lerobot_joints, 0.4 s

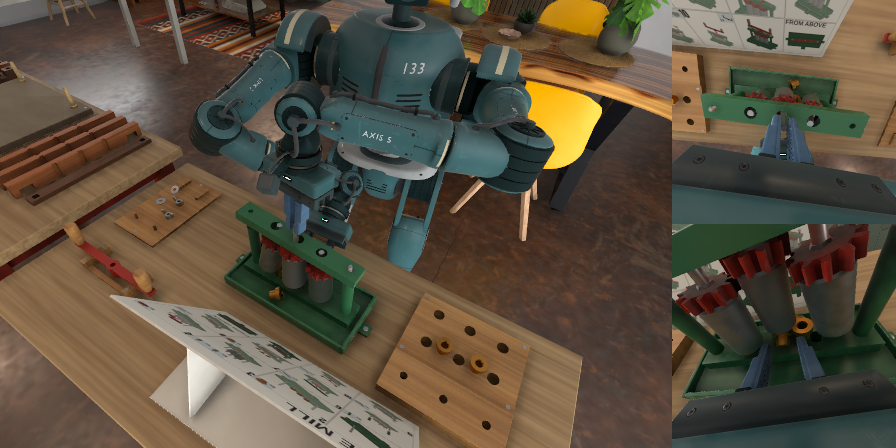R joints 84 7 -126 120 15 -105 -49, 424 -32 853, 90 -7 -44, -7 -100 0, 36. L joints 99 9 -85 87 93 -94 62, 455 -33 1017, 10 -2 -99, -28 -96 -1, 10. Torso joints 360. Base. Camera 846 181 1475, -66 -24 -72, -38 92 5
{"right_j1.pos": 84.0, "right_j2.pos": 7.3, "right_j3.pos": -125.8, "right_j4.pos": 119.9, "right_j5.pos": 14.8, "right_j6.pos": -104.9, "right_j7.pos": -48.7, "right_grip.pos": 32, "left_j1.pos": 99.2, "left_j2.pos": 9.2, "left_j3.pos": -85.3, "left_j4.pos": 86.7, "left_j5.pos": 93.4, "left_j6.pos": -94.3, "left_j7.pos": 61.7, "left_grip.pos": 9, "t1.pos": 359.5, "forward.pos": 0.0, "left.pos": 0.0, "turn_left.pos": 0.0}

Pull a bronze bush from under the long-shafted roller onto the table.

{"right_j1.pos": 84.0, "right_j2.pos": 7.6, "right_j3.pos": -126.2, "right_j4.pos": 118.9, "right_j5.pos": 14.0, "right_j6.pos": -103.8, "right_j7.pos": -48.6, "right_grip.pos": 32, "left_j1.pos": 99.3, "left_j2.pos": 9.2, "left_j3.pos": -85.3, "left_j4.pos": 86.7, "left_j5.pos": 93.4, "left_j6.pos": -94.3, "left_j7.pos": 61.7, "left_grip.pos": 0, "t1.pos": 359.5, "forward.pos": -0.1, "left.pos": -0.2, "turn_left.pos": 0.0}
